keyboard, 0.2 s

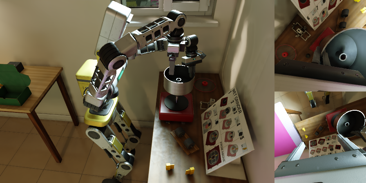R 135 507 773, 0 100 0, 23 0 97, 110. L 294 730 986, 8 96 -27, -93 -2 -36, 5. Base. Camera 1012, -4 65 76, 100 6 0

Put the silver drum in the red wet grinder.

L> a1 s1 k1 x5
